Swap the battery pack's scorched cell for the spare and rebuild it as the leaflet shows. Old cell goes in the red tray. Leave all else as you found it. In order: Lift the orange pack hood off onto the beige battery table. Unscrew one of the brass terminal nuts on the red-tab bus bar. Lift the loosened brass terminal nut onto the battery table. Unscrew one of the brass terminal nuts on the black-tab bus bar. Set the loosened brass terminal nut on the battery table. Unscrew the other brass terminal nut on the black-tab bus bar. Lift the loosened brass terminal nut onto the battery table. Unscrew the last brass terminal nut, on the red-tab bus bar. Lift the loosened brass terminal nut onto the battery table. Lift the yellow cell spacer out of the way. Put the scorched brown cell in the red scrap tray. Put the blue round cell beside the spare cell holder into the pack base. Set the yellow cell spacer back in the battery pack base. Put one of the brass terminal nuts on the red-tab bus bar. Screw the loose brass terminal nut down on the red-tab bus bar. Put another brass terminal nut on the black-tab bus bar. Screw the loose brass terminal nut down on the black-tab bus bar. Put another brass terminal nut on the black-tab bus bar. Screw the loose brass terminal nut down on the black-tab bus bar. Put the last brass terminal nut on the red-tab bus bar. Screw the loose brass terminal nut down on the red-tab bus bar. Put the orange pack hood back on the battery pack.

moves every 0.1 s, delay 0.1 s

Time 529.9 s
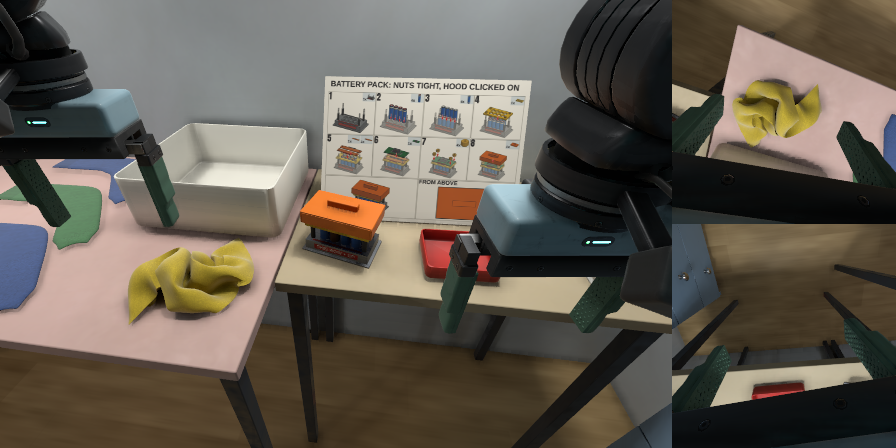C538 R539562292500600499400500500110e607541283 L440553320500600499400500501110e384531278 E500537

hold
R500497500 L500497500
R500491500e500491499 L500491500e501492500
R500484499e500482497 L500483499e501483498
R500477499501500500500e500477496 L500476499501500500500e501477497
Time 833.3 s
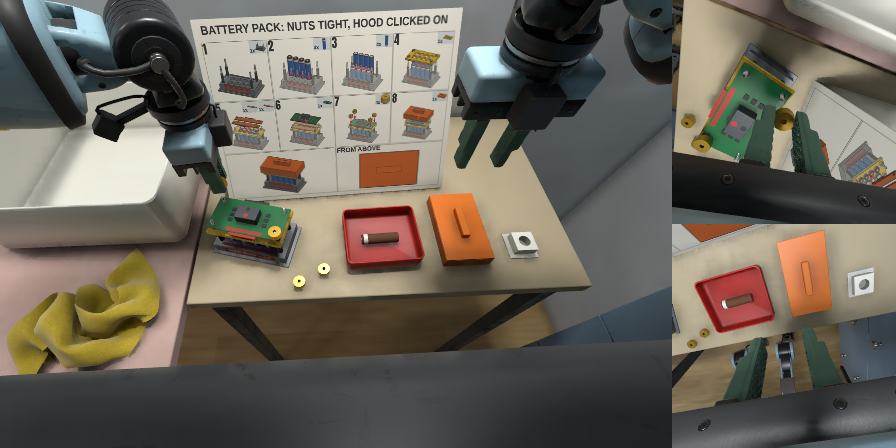C558 R543574318500600500600500505035e613537290 L454598330500600500484500599018e390530287 E497558

L497506498
L497509498
L497510498
L498507499
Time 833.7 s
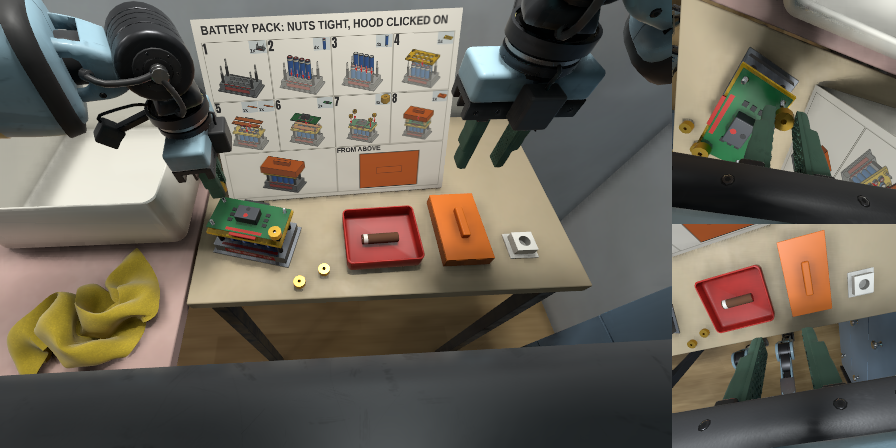C558 R543574318500600500600500505035e613537290 L453601330500600500485500599018e390531287 E497558

L499504500
hold
hold
hold
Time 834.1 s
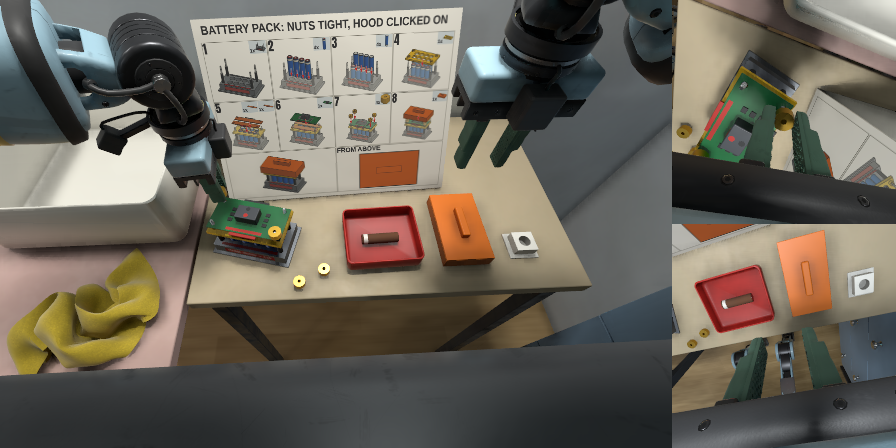C558 R543574318500600500600500505035e613537290 L453602330500600500485500599018e389532287 E497558

L500500500
L500501500
L500502500
L500504500
L501505499
L500500500
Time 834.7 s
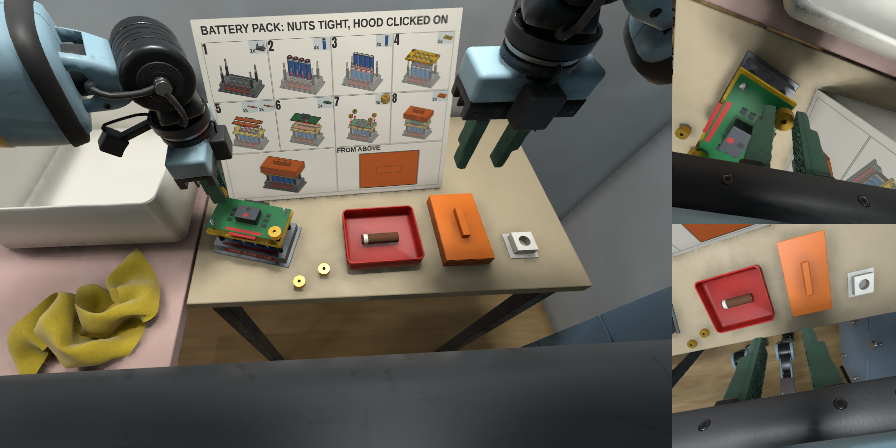C558 R543574318500600500600500505035e613537290 L453603330500600500485500599018e389532287 E497558

hold
hold
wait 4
L500500499
L501499499
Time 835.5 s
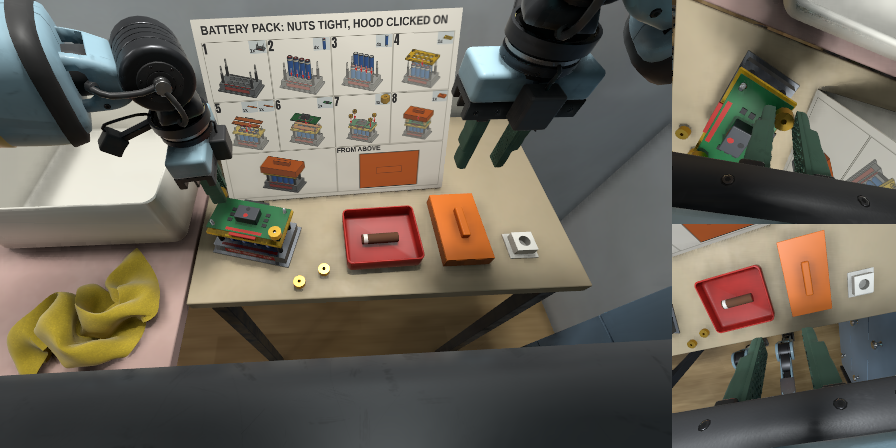C558 R543574318500600500600500505035e613537290 L453603330500600500485500599018e389532287 E497558

L501500499
L500502500
L500504500
L500504500
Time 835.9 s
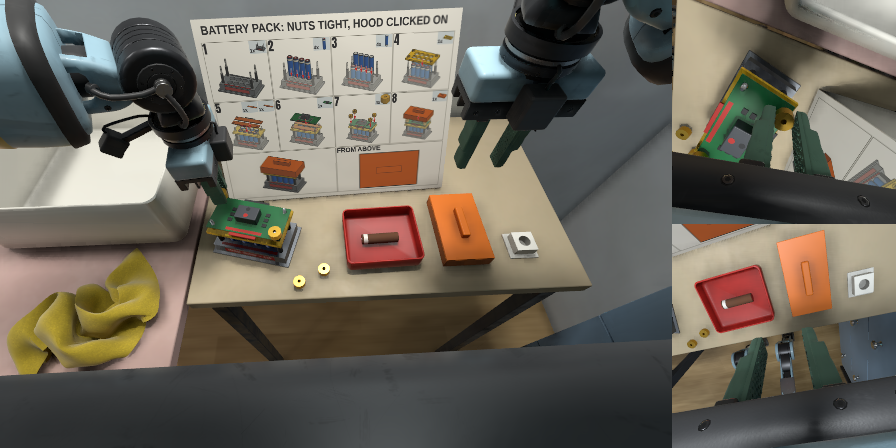C558 R543574318500600500600500505035e613537290 L453604329500600500485500599018e389532287 E497558

L500504500
L500503500
hold
hold
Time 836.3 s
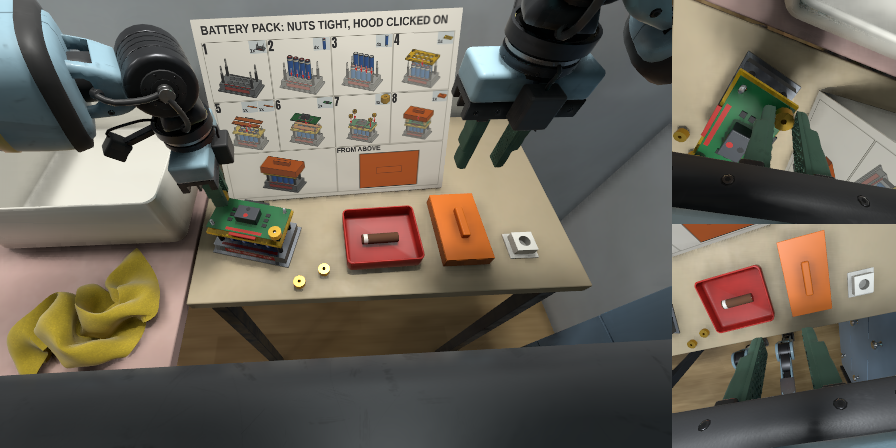C558 R543574318500600500600500505035e613537290 L453605329500600500485500599018e389533287 E497558

L500501500500524500500
L500501500500548500500
L500501499500556501500
L500501499500557501500e500499500
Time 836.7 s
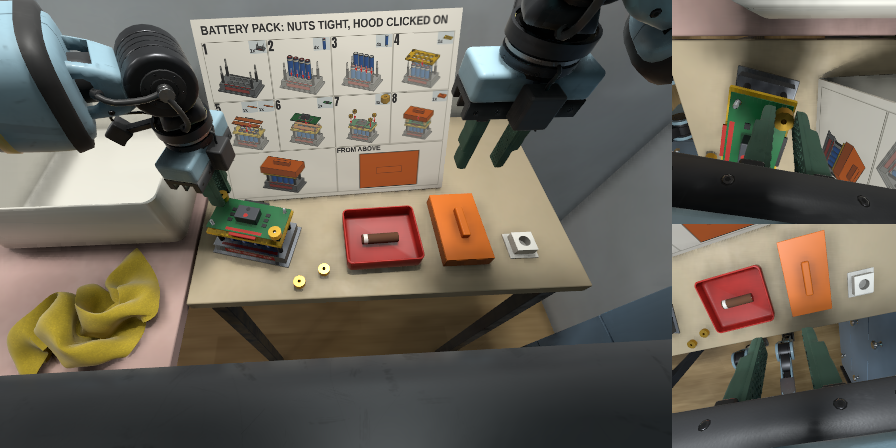C558 R543574318500600500600500505035e613537290 L453605329500600500530500595018e389534287 E497558

L500501499500557500500
L500501499500557500500
L500501499500558501500
L499501499500558501500e500500500
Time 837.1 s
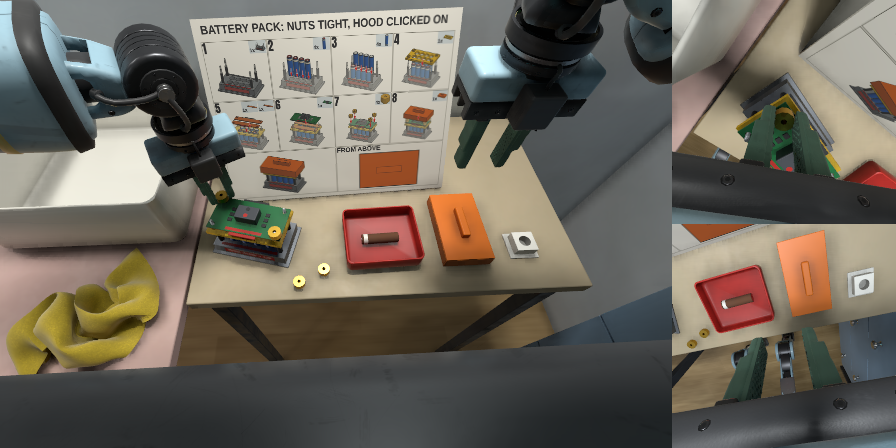C558 R543573318500600500600500505035e613536290 L453605329500600500592500540018e389534287 E497558

L499501499500557501500
L499501498500557501500
L499501498499557501500
L499501499499558501500e500499500
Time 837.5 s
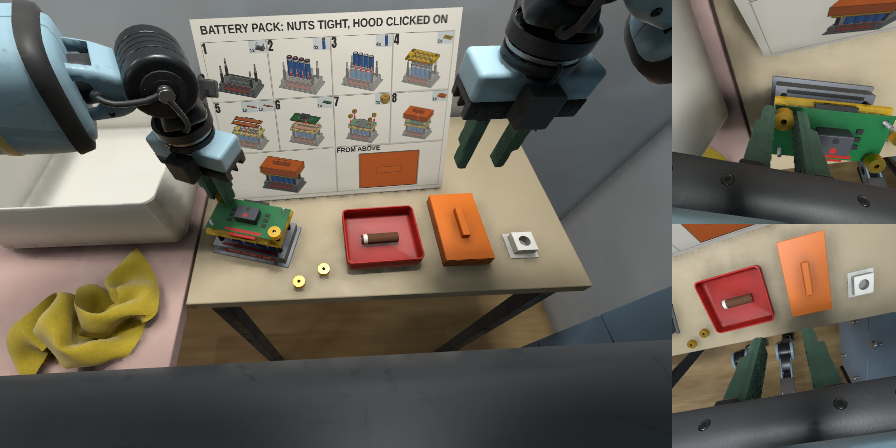C558 R543573318500600500600500505035e613536290 L453605329500600501590500456018e389535287 E497558

L498501499500558501500
L498501499500557501500
L498501499500557501500
L498501499500557501500e499499499
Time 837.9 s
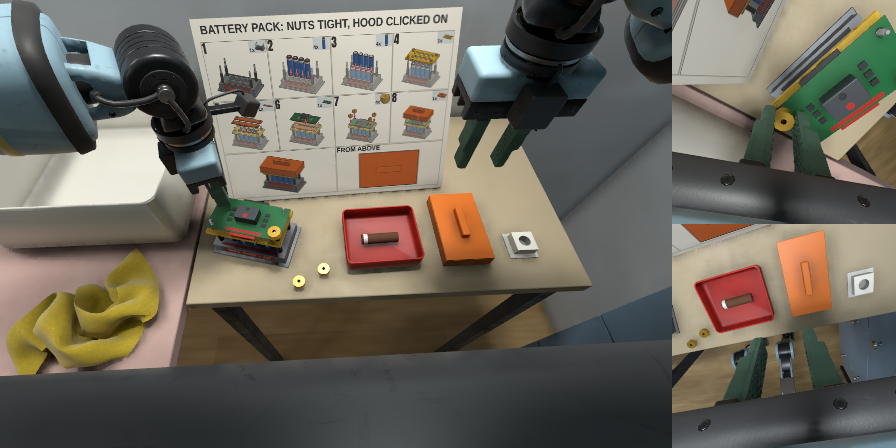C558 R543573318500600500600500505035e613536290 L453605329501600500525500403018e389536287 E497558

L498501499500557501500
L498501500500557502500
L498500500500557501500
L498500500500558501500e500499500
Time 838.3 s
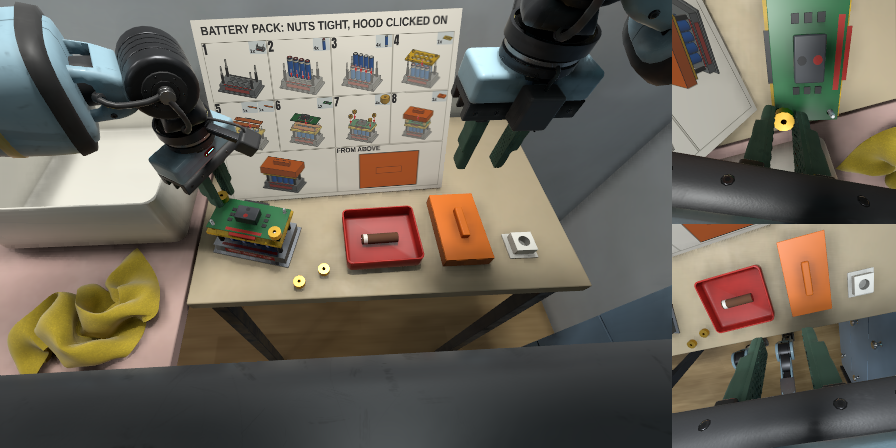C558 R543574318500600500600500505035e613537290 L453605329500600500442500418018e389536287 E497558

L498500500500558501500
L498500500500557501500
L498500500500557501500
L499500501500557501500e500498500
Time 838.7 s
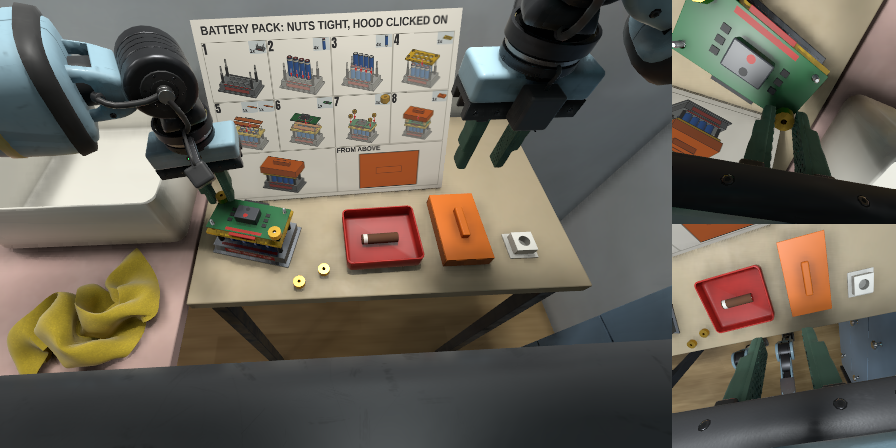C558 R543574318500600500600500505035e613537290 L453605329501600500400501491018e388537287 E497558

L499500501501557501500
L499500501501553501500
L499500500500534501500
hold
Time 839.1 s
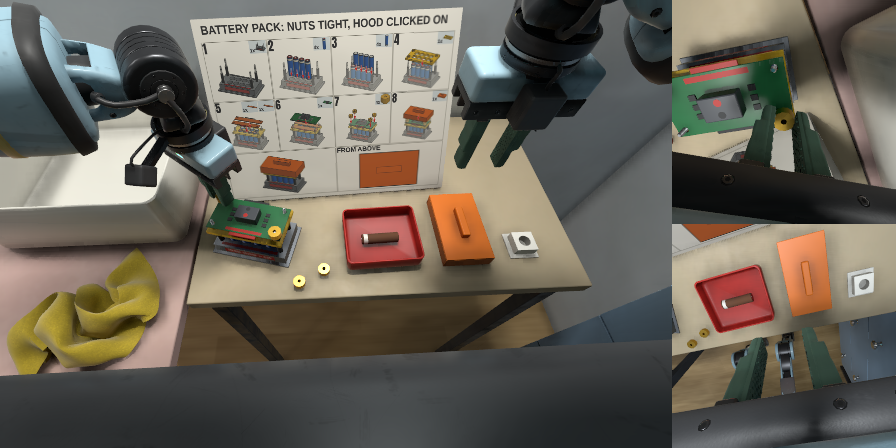C558 R543573318500600500600500505035e613537290 L453605329501600500424501565018e388537287 E497558

hold
hold
L500501500500476500515
L500501500500452500511e500498500
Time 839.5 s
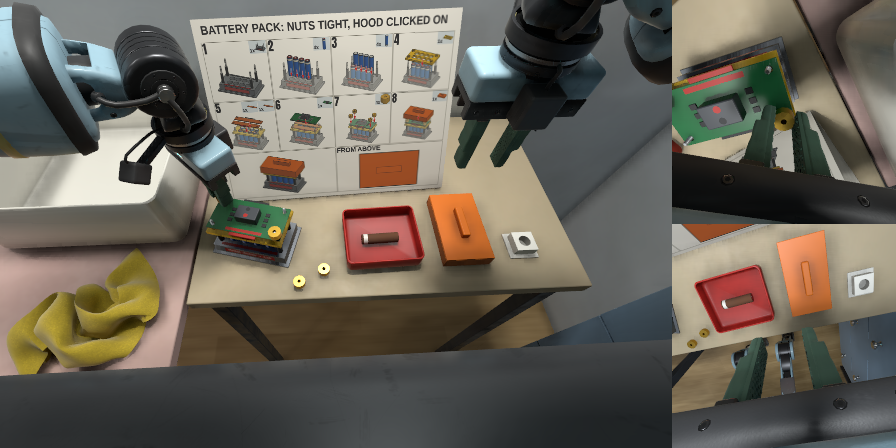C558 R543573318500600500600500505035e613537290 L453605329500600500424501565018e389537287 E497558

L499501500500443500500
L500499501500443500500
L500500500500443500500e502497501
L501500500500443500500
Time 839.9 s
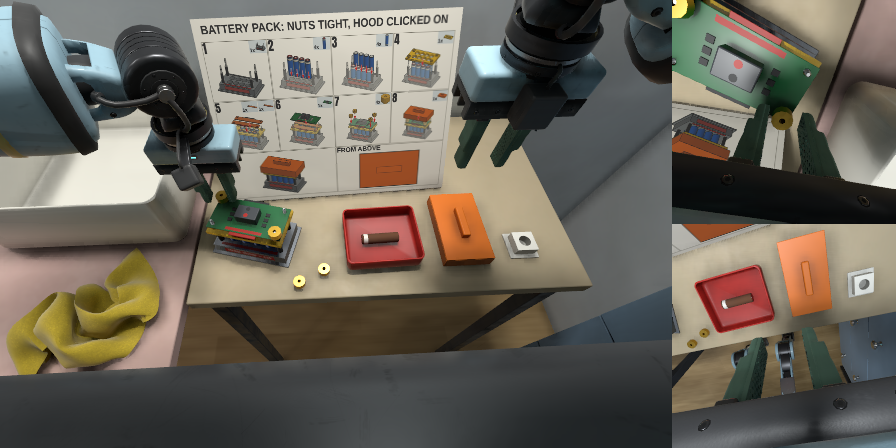C558 R543573318500600500600500505035e613537290 L453605329500600500401500486029e389537287 E497558

L501500500500442499500
L500501500500442499500
L499500500500443500500e500498500
L500500500500443500500
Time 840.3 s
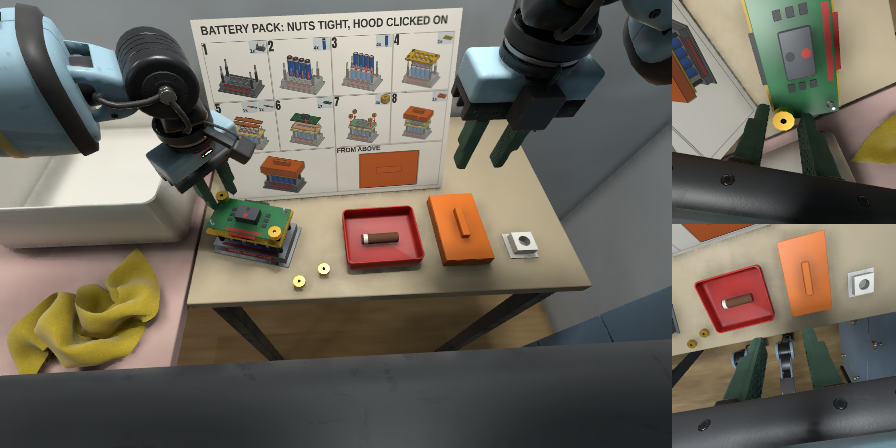C558 R543574318500600500600500505035e613537290 L453606329500600500447500415029e389537287 E497558

L500500500500443500500
L500501500500443500500e500498500
L500500500500442499500
L500500500500442499500
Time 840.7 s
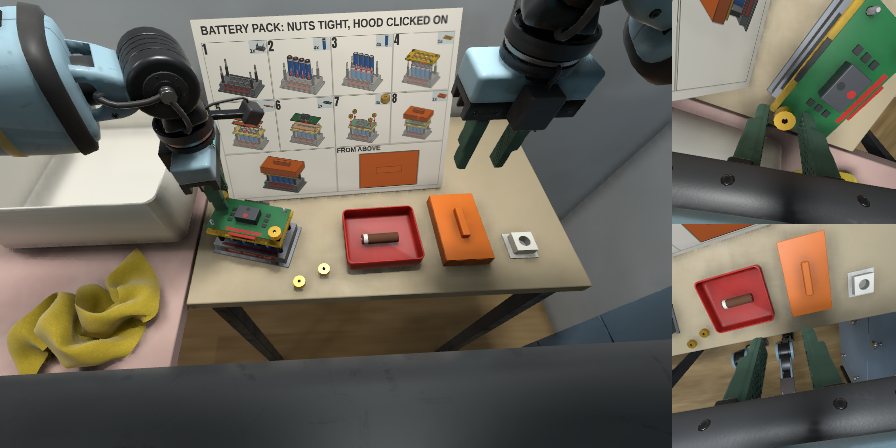C558 R543574318500600500600500505035e613537290 L453606329500600500529500404029e389536287 E497558

L500500500500443500500
L500500500500443500500e502497501
L500500500500443500500
L500500500500443500500
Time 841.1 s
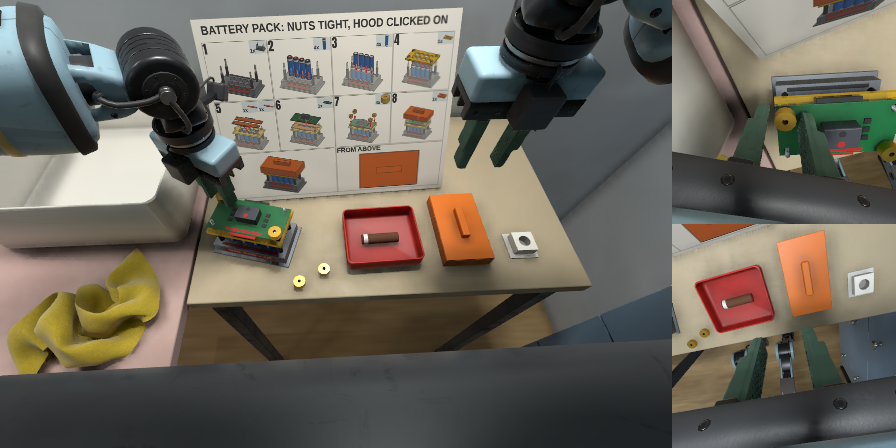C558 R543574318500600500600500505035e613537290 L453606329500600500592500460029e389536287 E497558

L500501499500443500500
L500500500500442500500e500497500
L500500500500442500500
L500499500500443500500
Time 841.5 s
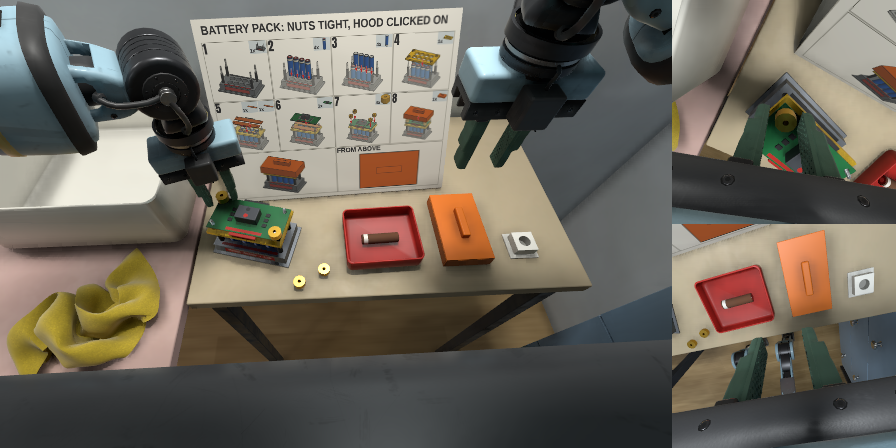C558 R543573318500600500600500505035e613536290 L453606329500600500590500544029e389535287 E497558

L500500500500443499500e499497499
L500500500500443499500
L500500500500443500500
L500500500500447500484
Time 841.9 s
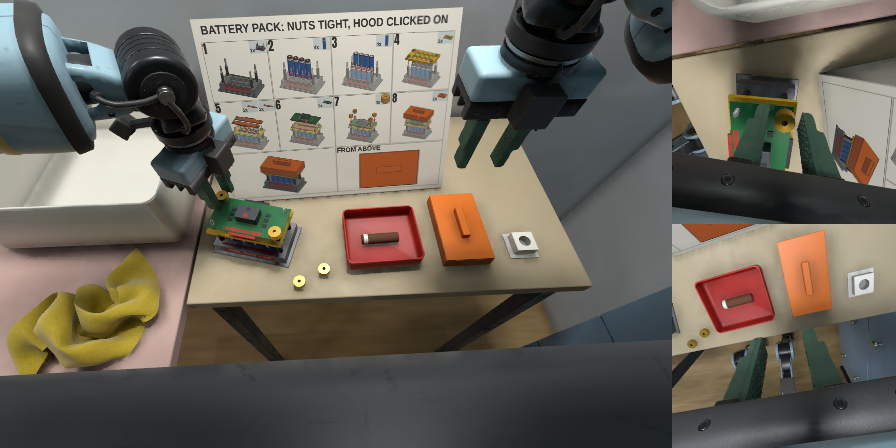C558 R543573318500600500600500505035e613536290 L453606329500600500525500597029e389534287 E497558

L500500500500468500500
L500500500500494500500
L500500500500524500500e502498501
L500500500500546500500
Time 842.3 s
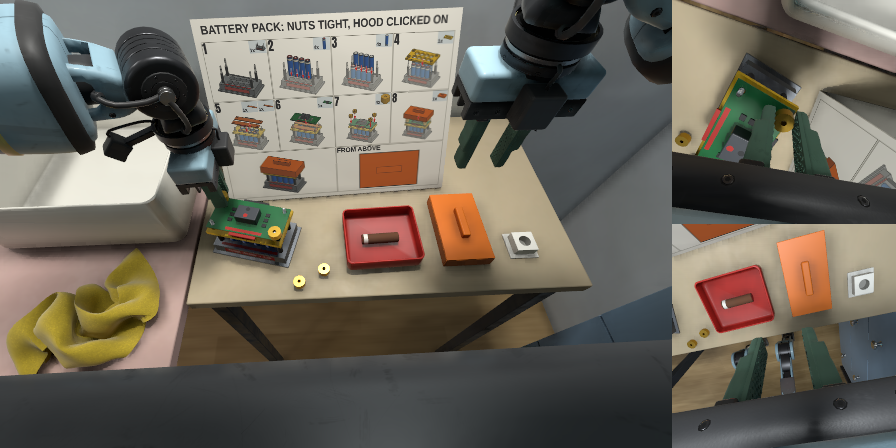C558 R543573318500600500600500505035e613537290 L453606329500600500493500600018e389534287 E497558

L500500500500556500493
L500500500500557501504
L500500499500557501500e500499500
L500500499500557501500
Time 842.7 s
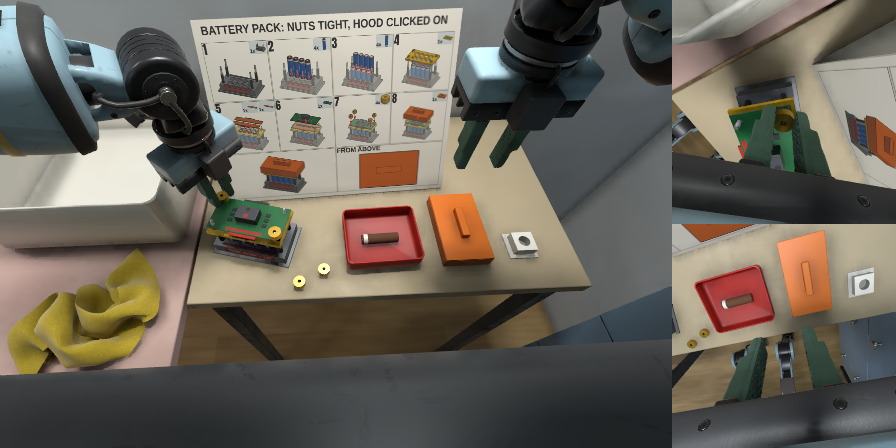C558 R543574318500600500600500505035e613537290 L453606329500600500568500573018e389535287 E497558

L500500499500557501500
L500500499500557500500
L500500499500557500500e500499500
L499500499500557501500
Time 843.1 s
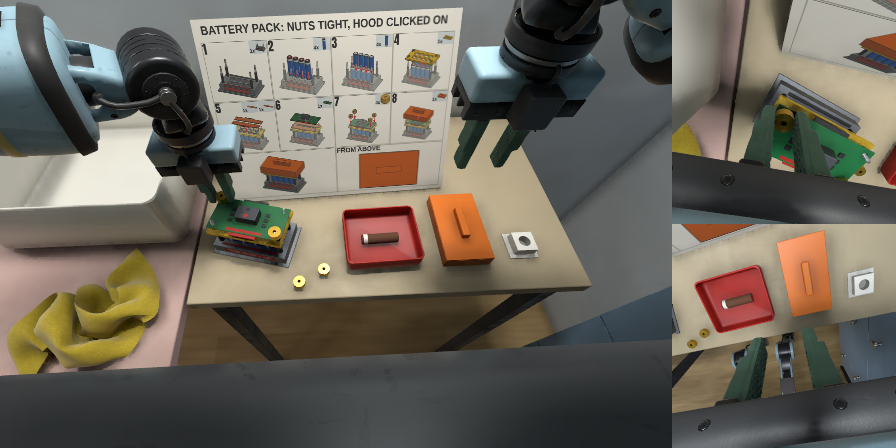C558 R543574318500600500600500505035e613537290 L453606329500600500600500496018e389536287 E497558

L499500499500558501500
L499500499500557501500
L499500499500557501500
L498500499500557501500e499498499
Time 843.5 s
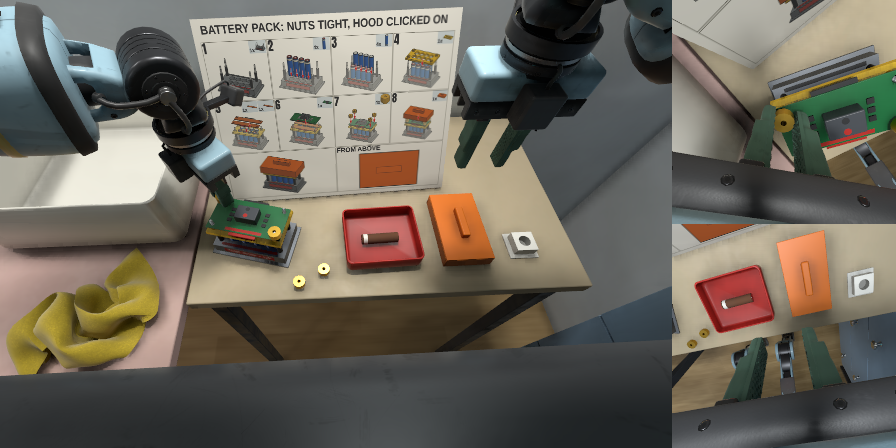C558 R543573318500600500600500505035e613536290 L453606329501600500562500421018e389536287 E497558

L498500499500557501500
L498500500500557501500
L498500500500557501500
L498500500500557501500e500499500
